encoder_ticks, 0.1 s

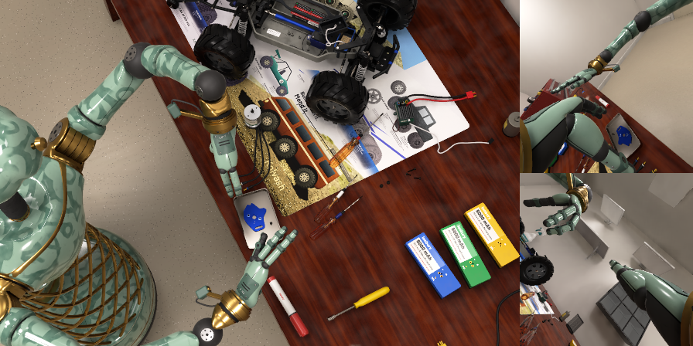R joints 96 15 90 55 20 -22 -112, 566 76 898, 51 73 -45, 11 46 88, 24, tips 46 87 63, 23 120 81, 3 127 89. L joints 139 52 74 76 -50 -84 -25, 405 206 904, 1 0 -100, -59 81 -1, 81, tips 13 10 104, 18 -88 105, 3 -89 105. Torso joints 420. Camera 682 -334 2443, -13 34 -93, 95 31 -2
3137,2219,3069,2672,2273,1798,769,24,46,87,63,23,120,81,3,127,89,3625,2636,2886,2913,1483,1087,1769,81,13,10,104,18,-88,105,3,-89,105,420

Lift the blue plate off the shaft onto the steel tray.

3137,2219,3068,2670,2273,1797,770,24,46,87,63,22,120,81,3,130,85,3637,2647,2885,2922,1485,1075,1773,80,13,10,103,18,-89,105,3,-90,105,420
